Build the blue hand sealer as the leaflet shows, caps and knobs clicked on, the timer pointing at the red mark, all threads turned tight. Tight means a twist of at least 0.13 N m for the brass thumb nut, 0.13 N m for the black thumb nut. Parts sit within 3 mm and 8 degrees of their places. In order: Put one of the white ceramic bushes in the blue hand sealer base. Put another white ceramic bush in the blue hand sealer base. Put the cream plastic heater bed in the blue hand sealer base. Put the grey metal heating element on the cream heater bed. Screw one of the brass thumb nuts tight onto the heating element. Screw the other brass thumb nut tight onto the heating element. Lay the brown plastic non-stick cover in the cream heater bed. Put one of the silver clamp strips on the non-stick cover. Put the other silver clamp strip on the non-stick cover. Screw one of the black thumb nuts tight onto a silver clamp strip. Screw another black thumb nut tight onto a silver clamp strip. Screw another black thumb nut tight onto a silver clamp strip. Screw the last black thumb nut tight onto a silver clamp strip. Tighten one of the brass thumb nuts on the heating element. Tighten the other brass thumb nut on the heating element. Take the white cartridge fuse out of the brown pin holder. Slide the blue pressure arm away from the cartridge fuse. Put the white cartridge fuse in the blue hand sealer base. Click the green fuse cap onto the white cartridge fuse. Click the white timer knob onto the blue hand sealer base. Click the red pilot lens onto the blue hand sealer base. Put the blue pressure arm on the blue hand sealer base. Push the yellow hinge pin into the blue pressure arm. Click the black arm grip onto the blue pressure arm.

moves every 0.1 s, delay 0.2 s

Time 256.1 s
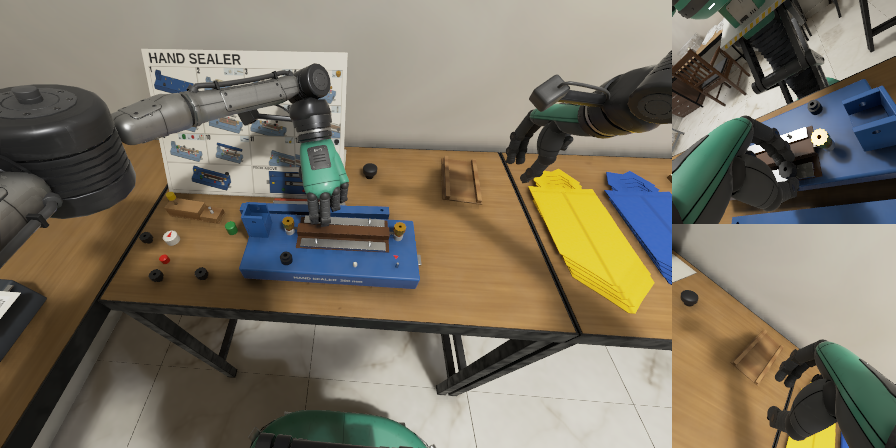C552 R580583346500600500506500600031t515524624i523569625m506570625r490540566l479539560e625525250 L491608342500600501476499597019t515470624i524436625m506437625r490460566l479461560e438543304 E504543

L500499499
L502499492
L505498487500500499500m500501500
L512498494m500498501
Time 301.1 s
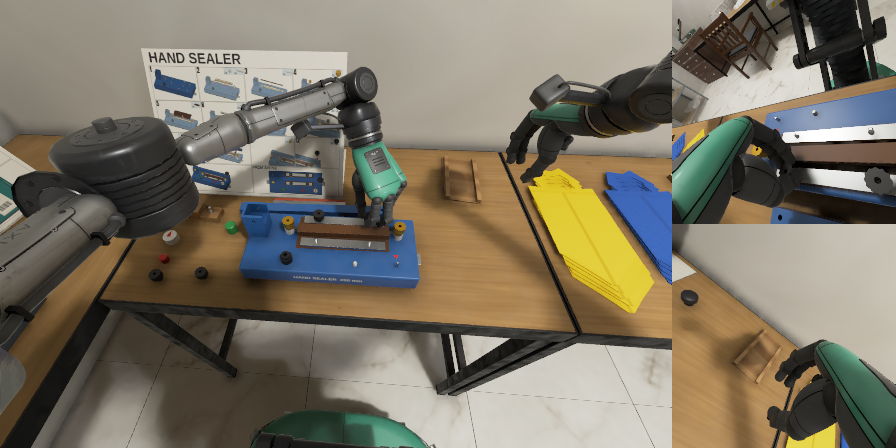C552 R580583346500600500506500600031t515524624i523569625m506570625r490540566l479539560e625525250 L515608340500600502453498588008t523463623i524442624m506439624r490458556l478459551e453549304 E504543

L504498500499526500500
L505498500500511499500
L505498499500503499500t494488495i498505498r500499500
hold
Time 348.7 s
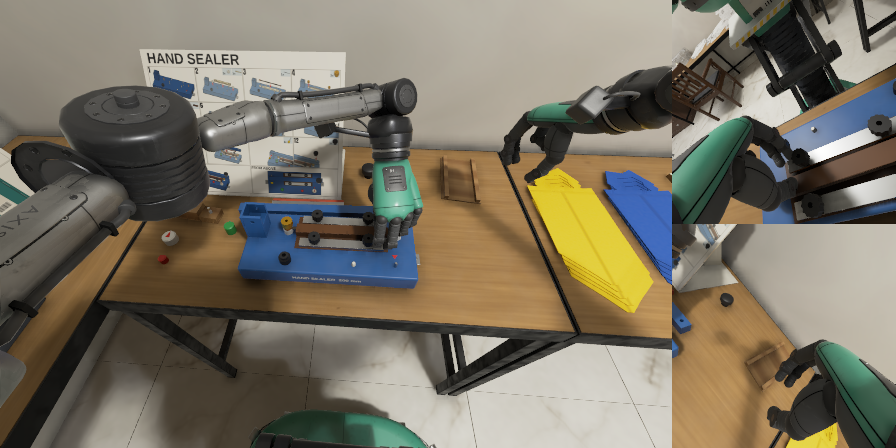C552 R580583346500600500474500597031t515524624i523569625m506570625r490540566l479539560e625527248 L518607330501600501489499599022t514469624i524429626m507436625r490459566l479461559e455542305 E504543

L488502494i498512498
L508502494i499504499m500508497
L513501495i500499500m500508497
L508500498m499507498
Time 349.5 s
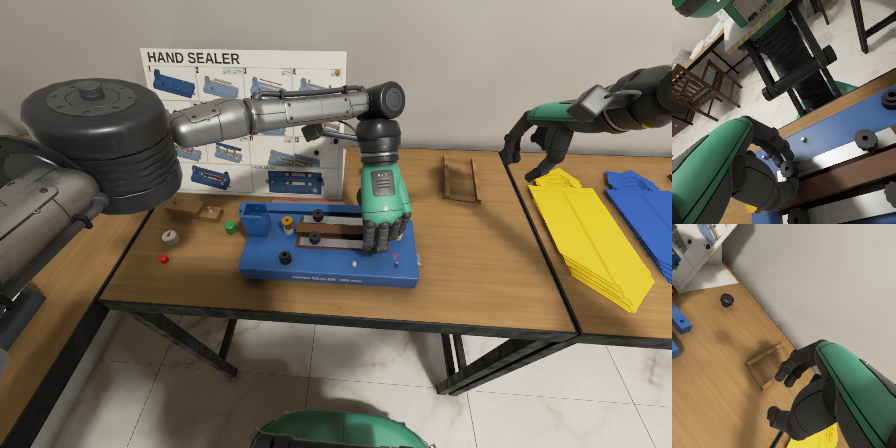C552 R580583346500600500474500597031t515524624i523569625m506570625r490540566l479539560e626527248 L515607327500600502489498599019t515470624i524435626m506437625r490460566l479461559e451542305 E504543

L503499486
L511499492m500499501
L518499503t501493499m500497501e524500498
L515499512t500491499e527500497
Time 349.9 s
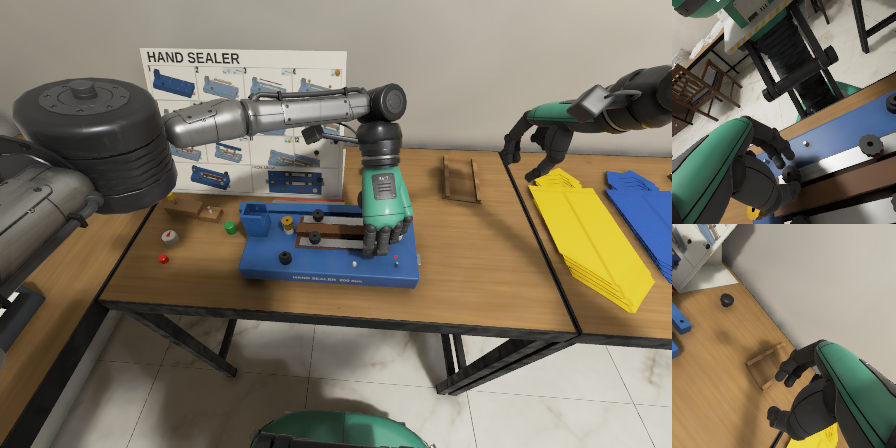C552 R580583345500600500474501597031t515524624i523569625m506570625r490540566l479539560e626527248 L516607325500600502489498599026t515478625i524435626m506439625r490459566l479461559e450542305 E504543

L504499517t500495499m500498500e519500498
L489500515t500499500e502501501
L479500510500500499500t500501500e486499503
L472500502500500500500i500504499
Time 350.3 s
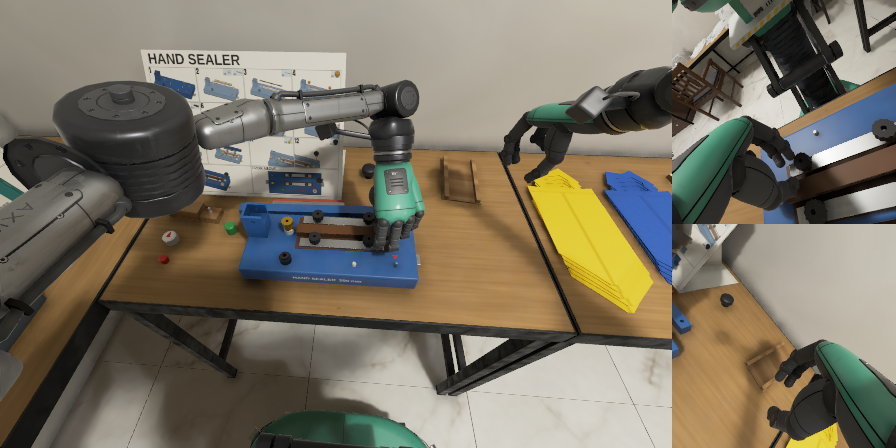C552 R580584346500600500474500597031t515524624i523569625m506570625r490540566l479539560e625527248 L519607330500600501489499599020t515469624i524432626m506436625r490459566l479461559e457542304 E504543

L472501495i499512498
L480501488i498513497
L493501484i499504499m501509498
L510500484i500499500
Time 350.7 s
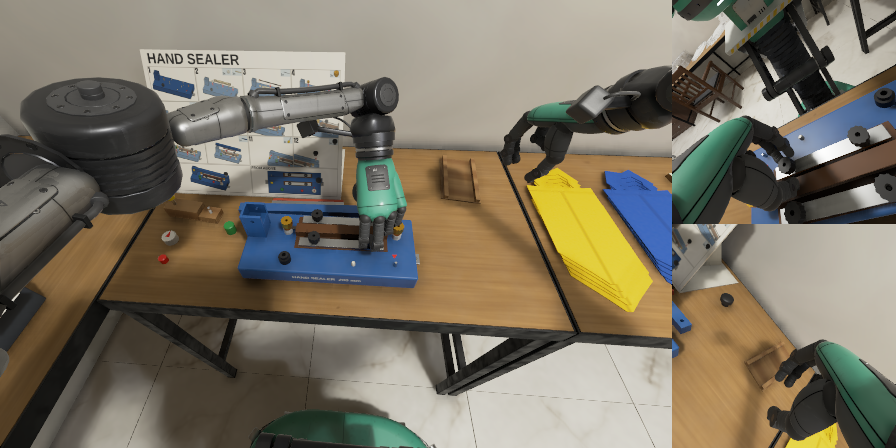C552 R580583346500600500474500597031t515524624i523569625m506570625r490540566l479539560e626527248 L510607328501600501489499599020t515470624i523437625m506432626r490459566l479461559e446542305 E504543

L521499489m500501500
L526499498i500498501e526499499
L525499507t494497499m500499500
L518499514t489493499i500499500
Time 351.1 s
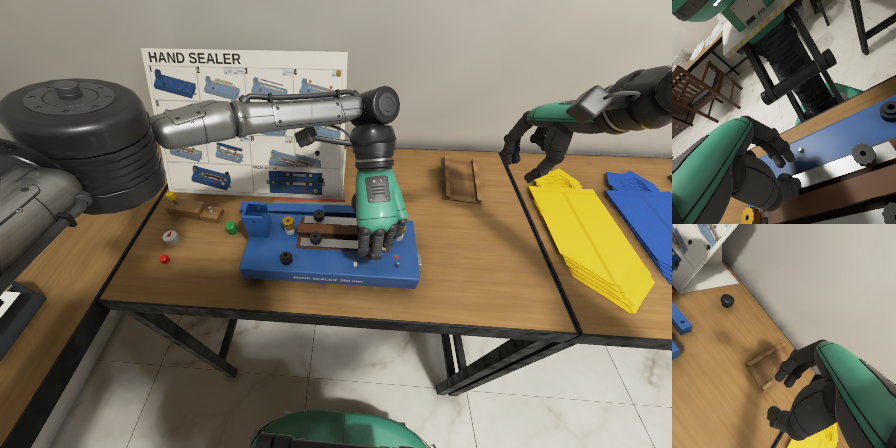C552 R580583346500600500474500597031t515524624i523569625m506570625r490540566l479539560e626527248 L516607325500600501489499599025t524477625i523436625m507437625r490459566l479461559e450542305 E504543

L505500517t494493499
L490500515t500499500
L479500510
L472500502i501503500
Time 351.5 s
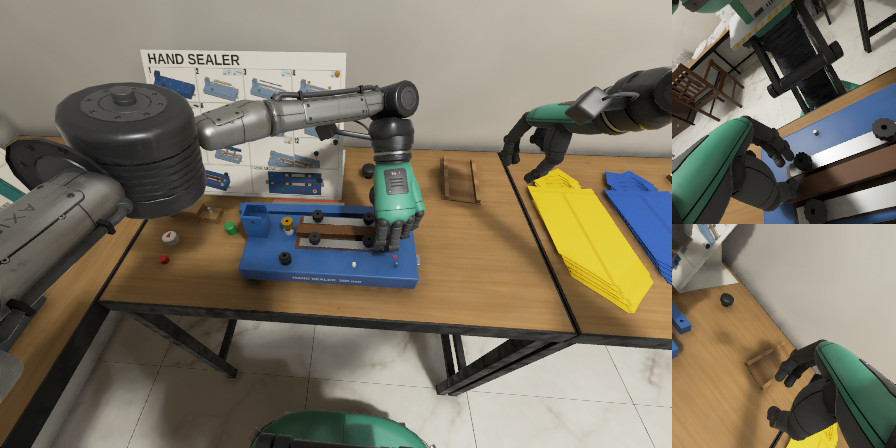C552 R580584346500600500474500597031t515524624i523569625m506570625r490540566l479539560e625527248 L519607330500600501489499599019t513470624i523435625m507436625r490460566l479461559e457543304 E504543

L471501495i501510499
L479501488i500512498e472494502
L492501484i499504499m500508498
L509500484i499500500
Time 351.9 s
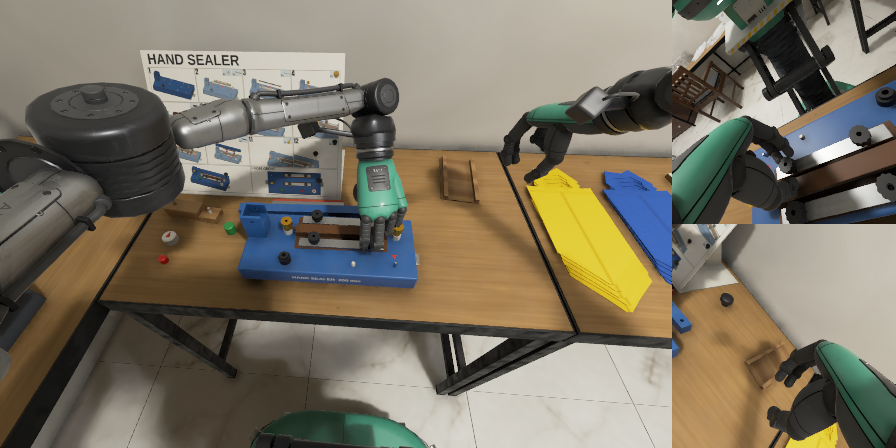C552 R580584346500600500474500597031t515524624i523569625m506570625r490540566l479539560e625527248 L511607329501600501489499599023t515470624i524435626m507430627r490460566l479461559e446542305 E504543

L521499489i500498500m500501500
L526499499m500499500
L526499507
L518499513t490493498
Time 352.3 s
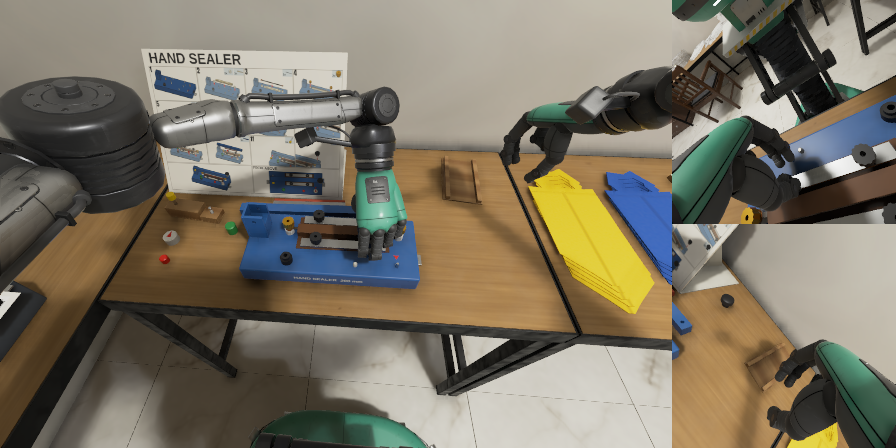C552 R580583346500600500474500597031t515524624i523569625m506570625r490540566l479539560e626527248 L515607324500600502489498599024t523475625i524436625m506437625r490459566l479461559e450542305 E504543

L504499517t495493498
L489500516t499498500
L478500510t501500500e486496503
L472501502e473494504
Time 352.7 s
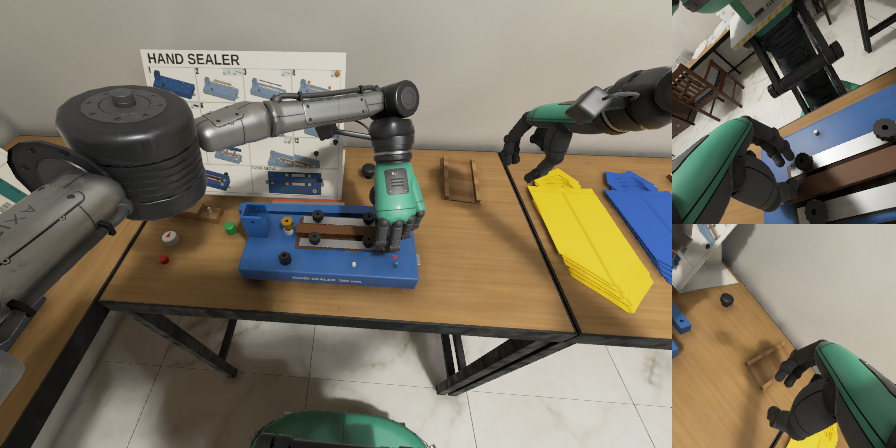C552 R580584346500600500474500597031t515524624i523569625m506570625r490540566l479539560e625527248 L519607330500600501489499599019t513470624i524435625m506436625r490460566l479461559e457543304 E504543

L471501495t501501500i500510499
L480501488i499512498
L492501485t501504500i500501499m501505498
L509500492i500496500
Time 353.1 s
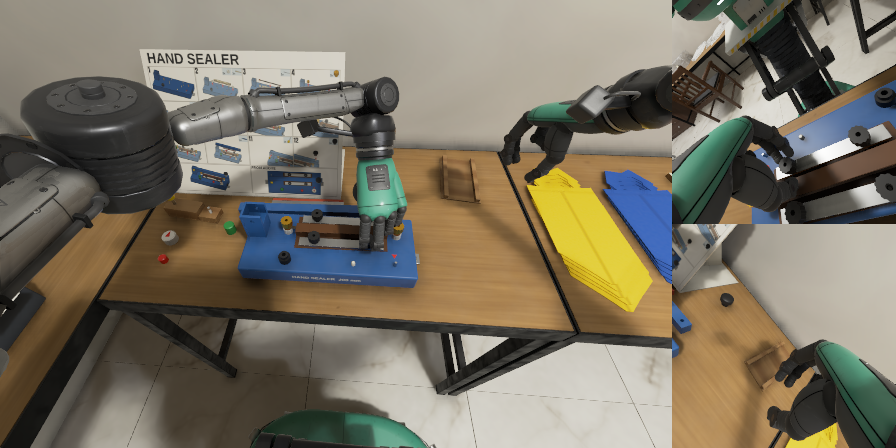C552 R580583346500600500474500597031t515524624i523569625m506570625r490540566l479539560e625527248 L511607329501600501489499599023t515470624i524435626m506430627r490459566l479461559e446541305 E504543

L518500503m500498500
L515500506
L506500503
hold
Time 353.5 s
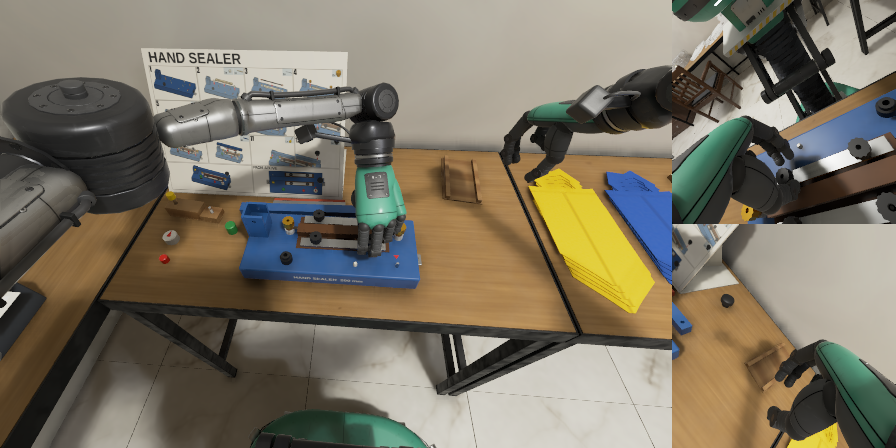C552 R580583346500600500474500597031t515524624i523569625m506570625r490540566l479539560e626527248 L515607327500600501489499599026t515474624i524433625m506433625r490459566l479461559e451542305 E504543

hold
L499501499500479500500e479498501
L500501499500458500500
L499500499500447500500e446498497
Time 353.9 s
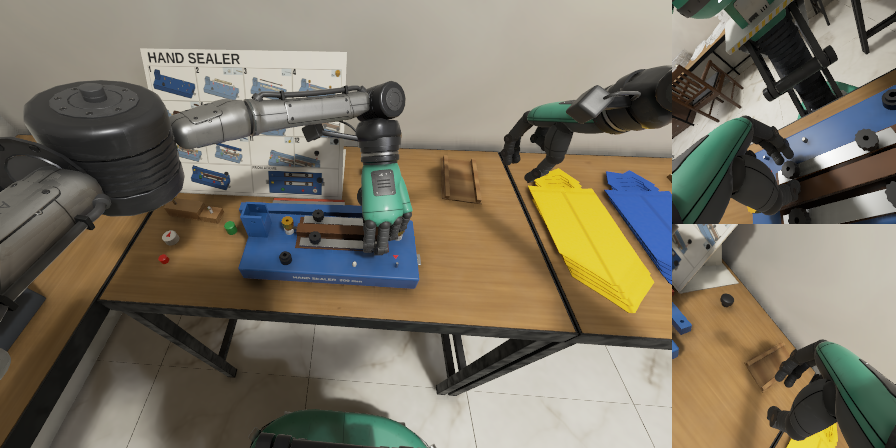C552 R580583346500600500474500597031t515524624i523569625m506570625r490540566l479539560e626527248 L515607327500600501487499599026t515474624i524433625m506433625r490459566l479461559e449542305 E504543

L499500499500446499500t500500501
L499501499500445499500e448490490
L499500499500446499500
L500500499499451499500e466479490
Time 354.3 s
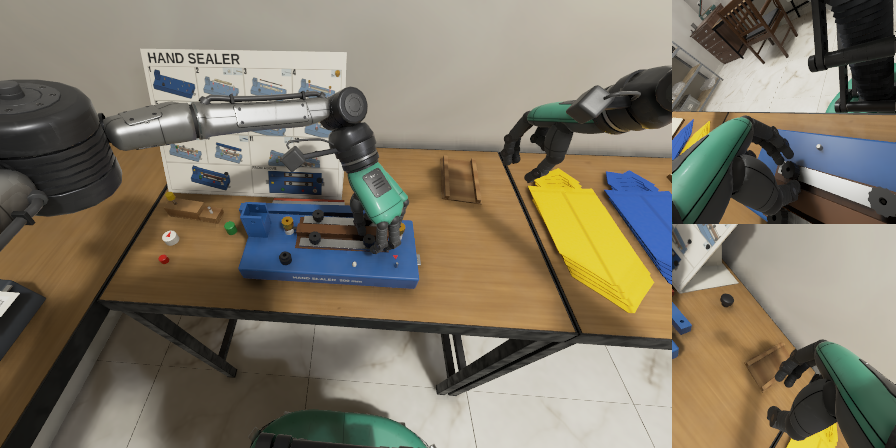C552 R580583346500600500474500597031t515524624i523569625m506570625r490540566l479539560e626527248 L515608328499600502424498565026t515474624i524433625m506433625r490459566l479461559e428540303 E504543

L501500499500455499500e480469493
L500500499500460499500e494461496
L500499499500467499500
L499499499500472499500
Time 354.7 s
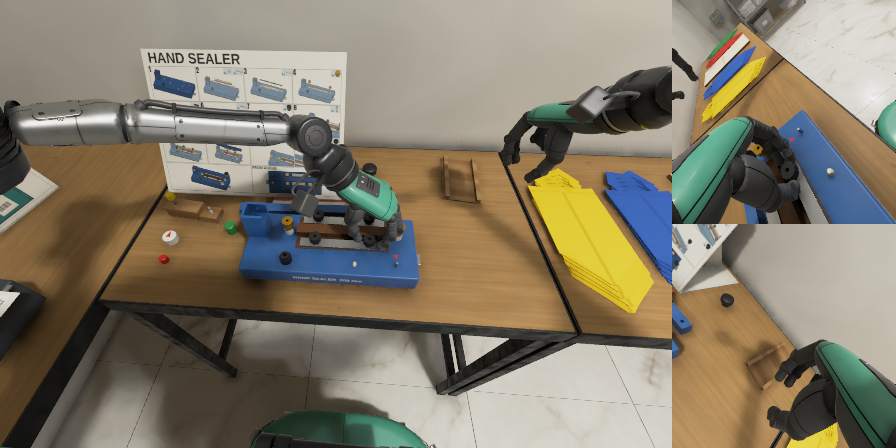C552 R580583346500600500474501597031t515524624i523569625m506570625r490540566l479539560e626527248 L515608328499600502400499502026t515474625i524433625m506433625r490459566l479461559e419528300 E504543

L499500500500474500500e504480498
L499501500499471500500e493508499
L500501500499465500500e485536500
L499501502500459500500e492541502
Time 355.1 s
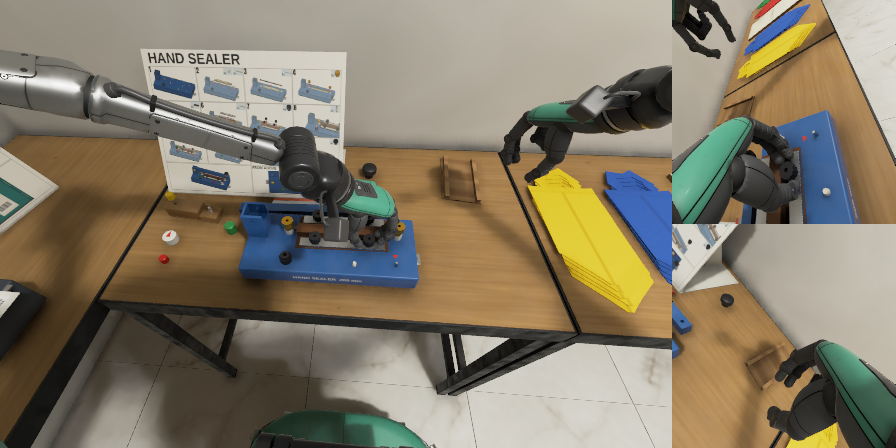C552 R580583346500600500474500597031t515524624i523569625m506570625r490540566l479539560e625527248 L515608327500600502409500458026t515474625i524433625m507433625r490459566l479461559e419521299 E504543

L498500504501453500500
L499500503501448501500m499497501
L501500501501446501500e536516512
L501500500500445501500m500498501
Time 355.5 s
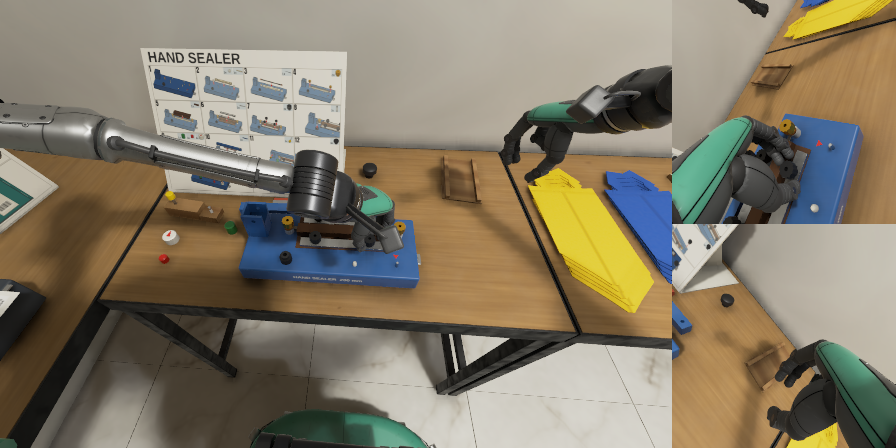C552 R580583346500600500474500597031t515524624i523569625m506570625r490540566l479539560e626527248 L515607327500600502444501417026t515474625i524433625m506433625r490460566l479461559e421533301 E504543

L501500499500445500500e548511510
L500500499500445500500t500497499i500501500m500501500e550510507
L500500499500446501500t500493500i500505500m500505500
L501500499499449501500t500494500m500505500
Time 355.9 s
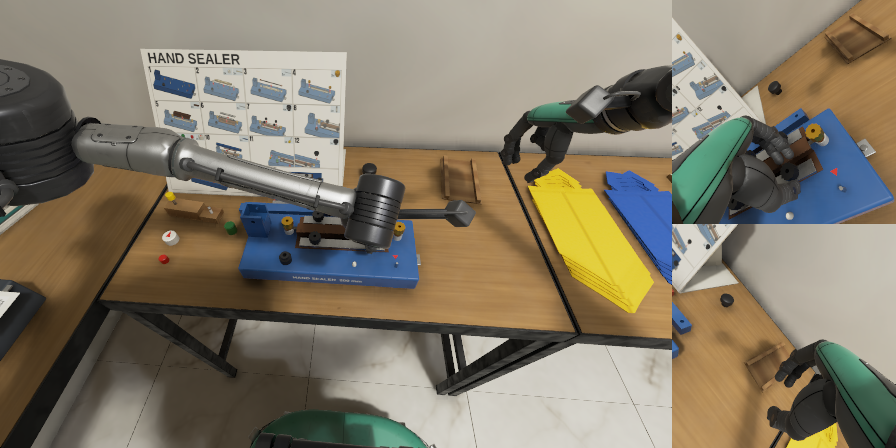C552 R580583346500600500474501597031t515524624i523569625m506570625r490540566l479539560e626527248 L515607327501600502527502404026t515473625i524433625m506431625r490460566l479461559e439538305 E504543

L501500498499481501500t500501500i500505500m500505500e517507499
L500500499499523501500t501502500i500504500m500505500
L498500499499550501500t501493498i500502499m500503498r500500499e462479500
L498500499499558501500t501484496i499504498m500506497r500500497l500500498
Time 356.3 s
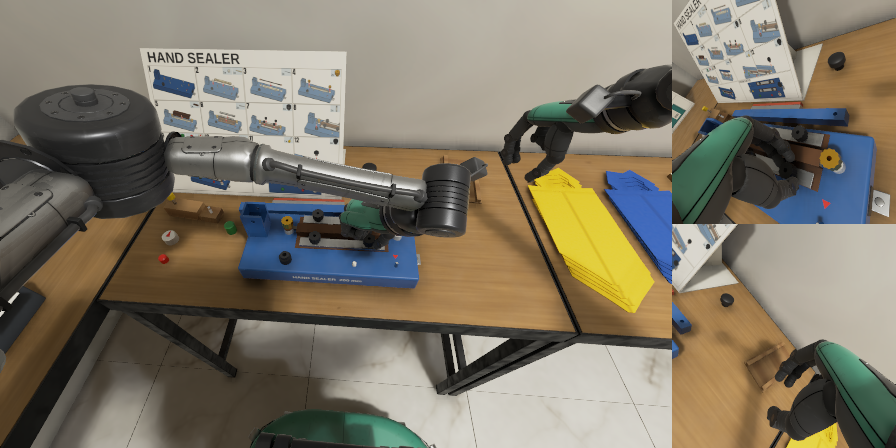C552 R580583346500600500474500597031t515524624i523569625m506570625r490540566l479539560e625527248 L516607327500600502558501419018t515470625i524438625m506436626r490460566l479461559e445541305 E504543

L499500499500558500500t502477493i498507497m500508496e451482493
L499500500500558500500t500479493i498509497m500509496r500500497l501500497
L499500500499558500500r500500497e457485488
L499500501499557500500r500500497l501499498
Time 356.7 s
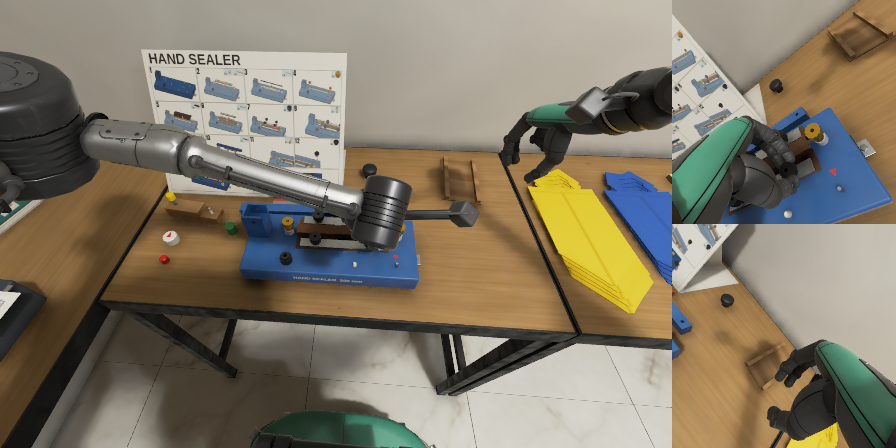C552 R580584346500600500474500597031t515524624i523569625m506570625r490540566l479539560e626527248 L515607327499600502481501402013t517467624i523440625m506438625r490460564l479461557e426534303 E504543

L499500501499549499500r500500497l500500498e482481492
L499500501500538499500r500500497l500500498e493476495
L499500501500532499500
L499501501499530500500t498480493r500499497l500499498
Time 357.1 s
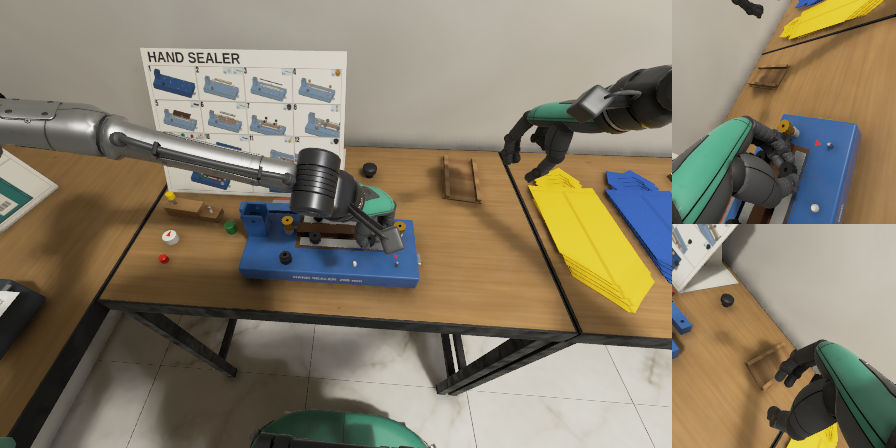C552 R580583346500600500474500597031t515524624i523569625m506570625r490540566l479539560e626527248 L515607327499600502419500441013t517467624i523440625m506438625r490460560l479460555e418525299 E504543

L500500502499529500500
L501500502500529499500e494528501
L501500502500530499500r499499499l500499499e494543501
L501500501500532500500e499548500
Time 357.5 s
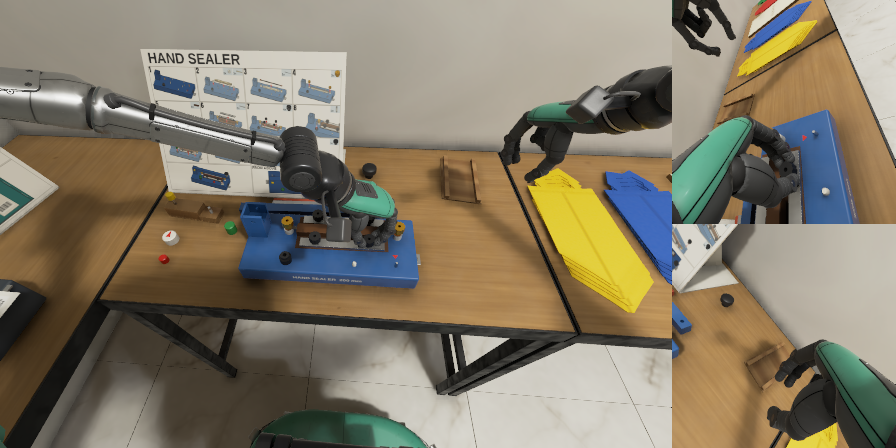C552 R580583346500600500474500597031t515524624i523569625m506570625r490540566l479539560e626527248 L515607327499600502401499485013t517467624i523440625m506438624r491459557l479459552e418527299 E504543

L501500501499542500500t497480492r499499499l500499499e513545503
L501500501499552500500
L501500501499558500500
L501499501499559500500t494480492i499509497m500508497r500499499e553509511
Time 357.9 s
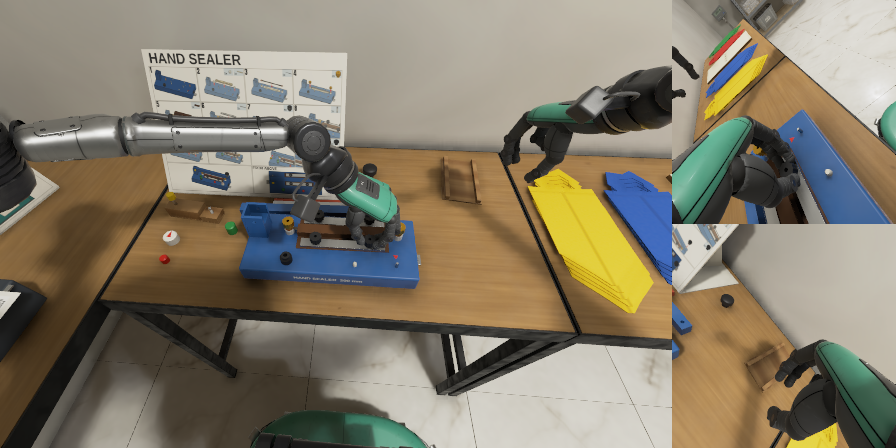C552 R580583346500600500474500597031t515524624i523569625m506570625r490540566l479539560e626527248 L515608327499600503405498532013t518467624i523440625m506439624r490458556l478458551e422544301 E504543

L502499500499559501500
L501499498499553501500t492481493i499512496m500507498r500499500
L501499498499533501500
L500499498499513501500e515496501
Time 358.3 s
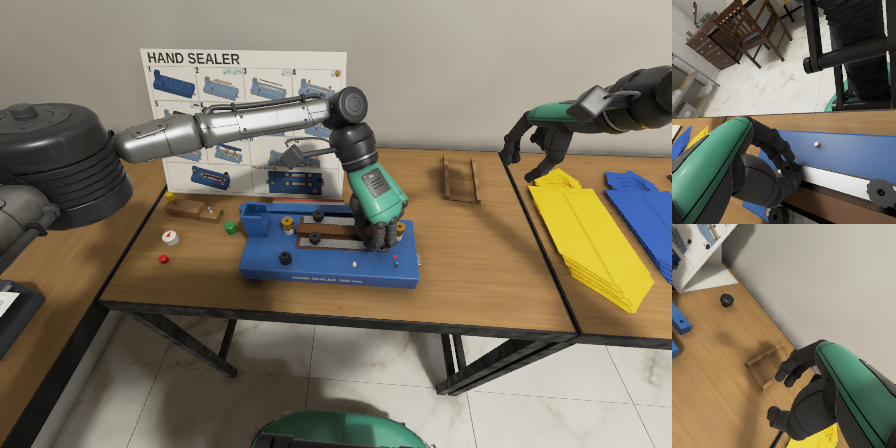C552 R580583346500600500474500597031t515524624i523569625m506570625r490540566l479539560e625527248 L515608328501600502467498594013t520466624i524437625m506440624r490457556l478458551e443546304 E504543

Lt489481493m501504498
hold
L499499498500506501500t488481492
L499499498500524501500
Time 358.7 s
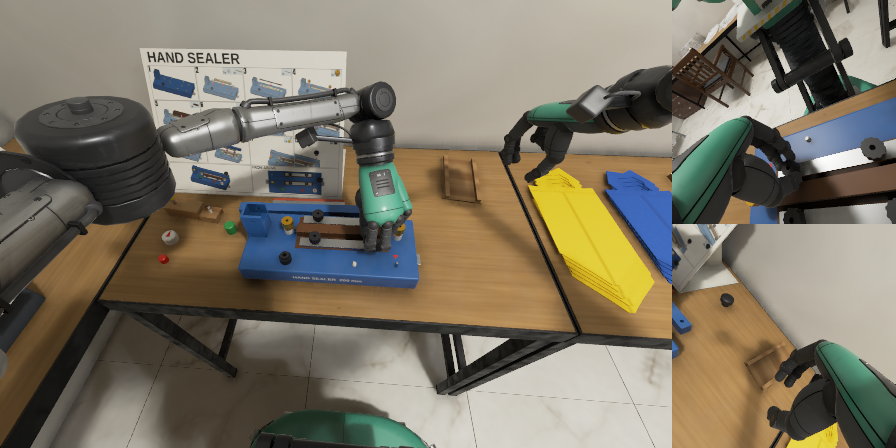C552 R580583345500600500474501597031t515524624i523569625m506570625r490540566l479539560e626527248 L515607327501600502477499597012t521466624i525438625m505441625r490457556l478458551e447545304 E504543

L499499498500537501500
L499499497499528501500t491482493
L497499499t501485495i497514495m500502499
L496499501500502501500t511488497i498511497m499504498
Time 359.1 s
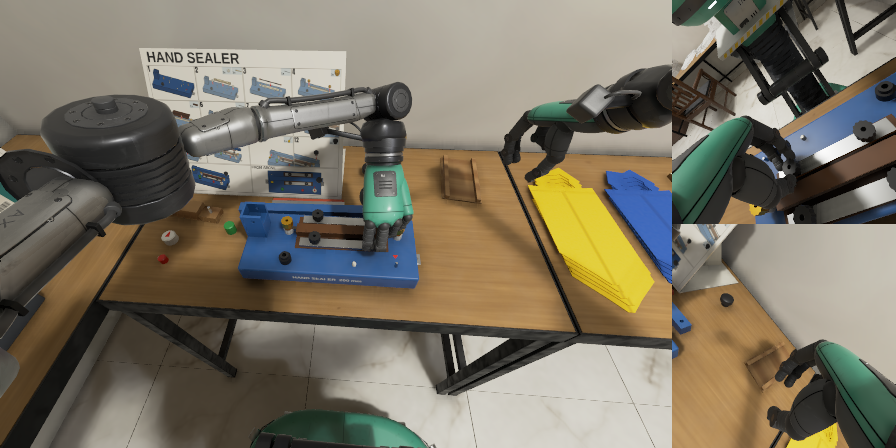C552 R580583346500600500474500597031t515524624i523569625m506570625r490540566l479539560e625527248 L516607327501600501513499599002t505458620i524438625m506444623r490457556l478458551e456545304 E504543

Li498511497
Li498510497m500504498
Lt510498500i499506498m500500499r500501502l500501501
L495501501500500501500t509511503i499499499m500493501r500501504l501502505
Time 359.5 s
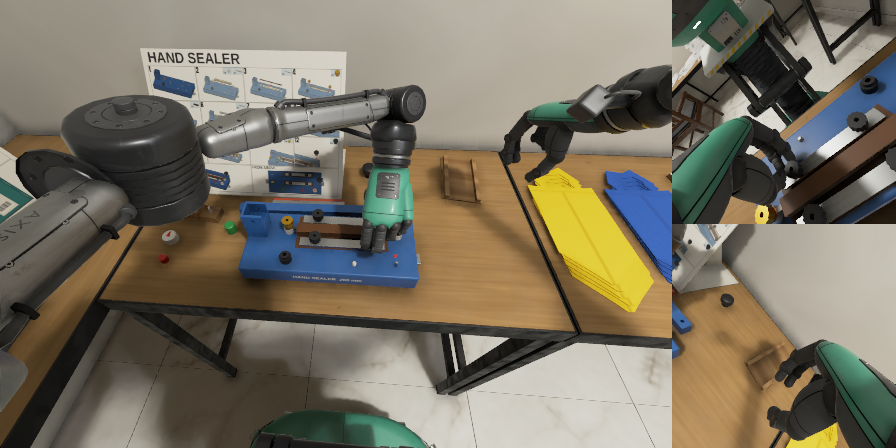C552 R580583346500600500474500597031t515524624i523569625m506570625r490540566l479539560e625527248 L516607327501600501515499599000t506455620i524438626m506444623r490457556l478458551e457545304 E504543

Lt509518504i500495499m500489502r500502508l501503506
Lt510518504i500494500r500501505l501502506
Lt511515503
Lt505507501r500500502
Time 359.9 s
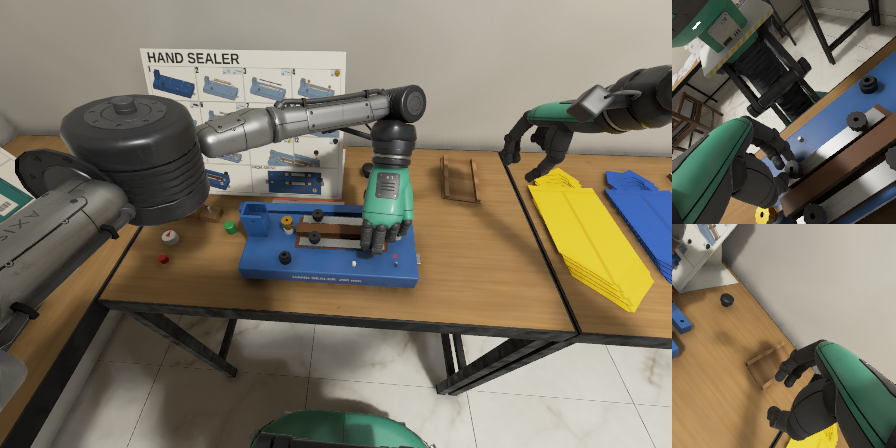C552 R580583346500600500474500597031t515524624i523569625m506570625r490540566l479539560e625527248 L515607327501600502515498599018t510468623i524435625m506435624r490459562l479461556e456545304 E504543

Li500501500r500500502l500500501
Li500501500
L500500500t500501500r500501501
Lt499500500r500501501
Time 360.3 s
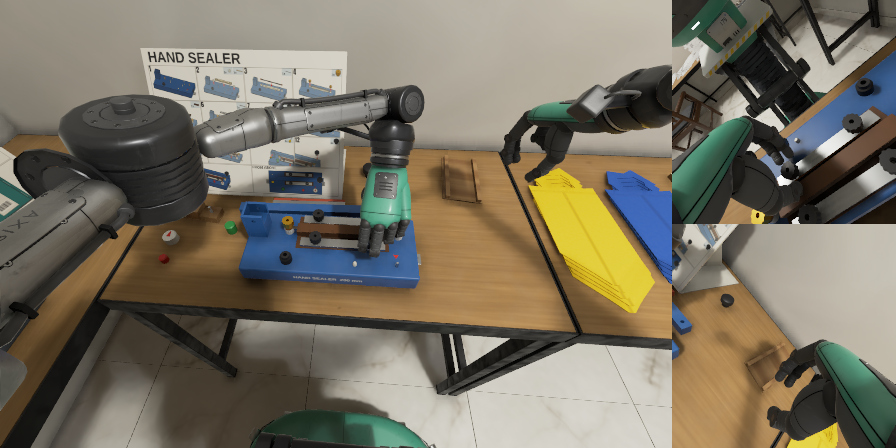C552 R580583346500600500474500597031t515524624i523569625m506570625r490540566l479539560e626527248 L515607327500600501515499599029t517477625i524432625m506433625r490459565l479461559e457545304 E504543

Lt499499500
Lt498499500
L501500500500496500500
L501500500500479500500t498498500e483500501
L500500499500462500500
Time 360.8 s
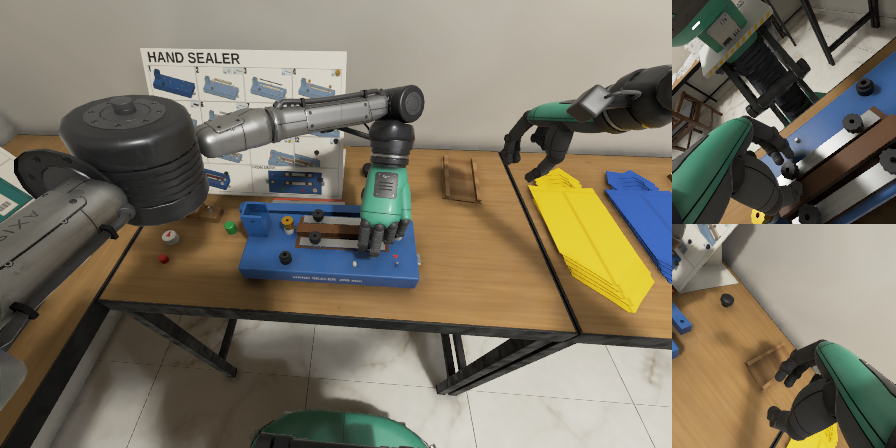C552 R580583346500600500474500597031t515524624i523569625m506570625r490540566l479539560e626527248 L515607327500600502510498600028t516476624i524433625m506433625r490460566l479461559e456545304 E504543

L498500500500453499500t499498500e454503501
L499500500499451499500
L499500500499451499500t500499500e450501495
L500500499500451499500
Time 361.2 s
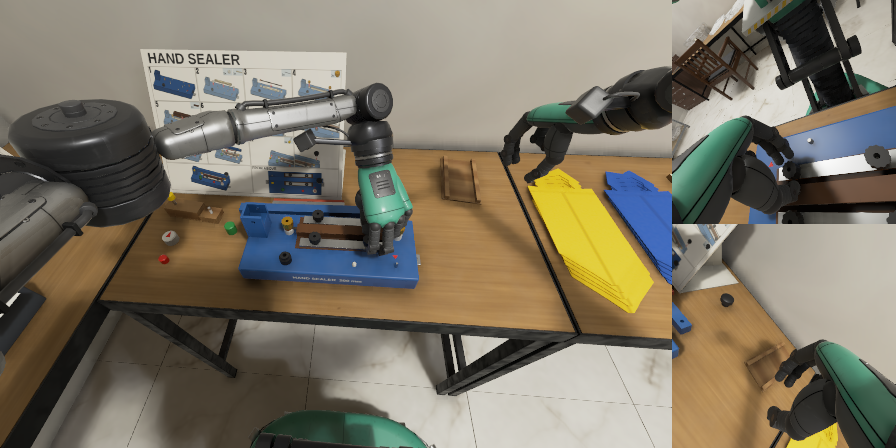C552 R580584346500600500474500597031t515524624i523569625m506570625r490540566l479539560e626527248 L515608327500600502455498589027t514474624i524433625m506433625r490460566l479461559e441546304 E504543

L499500499500451499500t501500500
L499500499499451499500t501496500i500504500m500503500e458491489
L499500500500452499500t501495500i500505500m500504500
L500499500500459499500t501495500i500505500m500504500
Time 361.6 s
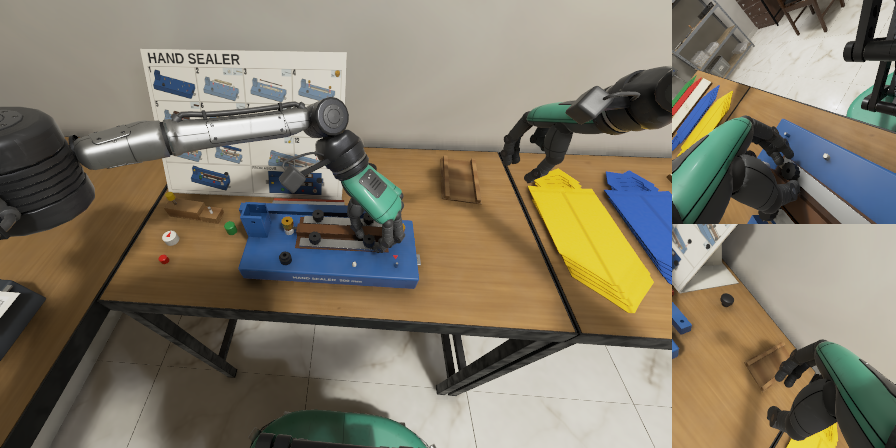C552 R580583346500600500474500597031t515524624i523569625m506570625r490540566l479539560e626527248 L515608327499600502408499539025t514473624i524434625m506433625r490460566l479461559e422544300 E504543

L500499499500490499500t500496500i500505500m500504500
L500500499500523500500t500501500m500504500e512508504
L501500500500542500500t501496499i499502499m500501500
L501500500500547500500t501488496i499505498m500503498r500499498l500499499
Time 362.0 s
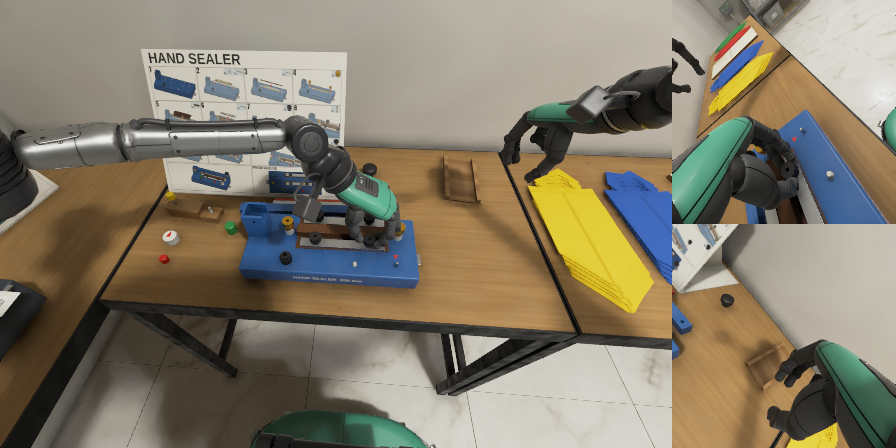C552 R580583346500600500474500597031t515524624i523569625m506570625r490540566l479539560e626527248 L515608328500600502403499522017t515470625i524439626m506438625r490460566l479461559e419542300 E504543

L500500500500548500500t502480494i498509497m500506497r500500497l501500497e541507510
L501499500500548500500t500478492i498511496m500507496r500500497l501499497
L501498499500548501500t499479493m500507497r500500497
L501499499500546501500t497480493i498512496m500507497r500500497l501499498e548497505
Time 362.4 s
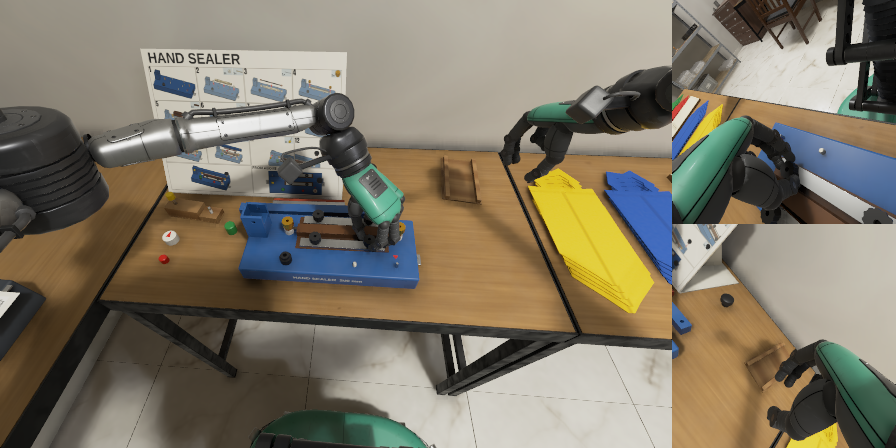C552 R580583346500600500474500597031t515524624i523569625m506570625r490540566l479539560e626527248 L515608328501600502438499578013t518467624i523439626m506440624r490460563l479461557e434546303 E504543

L501498499500531501500t495480493m500506498r500500497l500500498
L500498499500514501500t492480493r500500497l500500498
Lt489481493r500499497l500500498
hold
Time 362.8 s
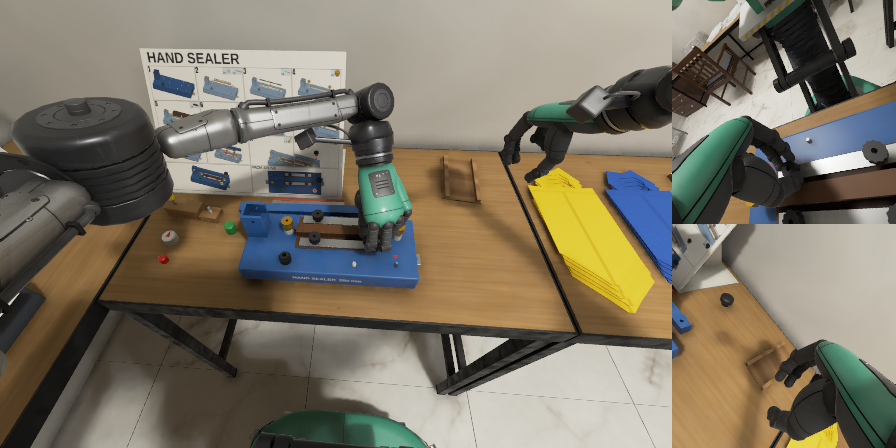C552 R580583345500600500474501597031t515524624i523569625m506570625r490540566l479539560e625527248 L515608327501600501477499597012t523467624i523438626m505442624r490460560l479460554e447545304 E504543

L499499499501502500500t487481492m501504498r500499498l500499498
L500499499501518500500
L500499499501536501500
L500499499500531501500t487481492i499513496r499499499l500499499
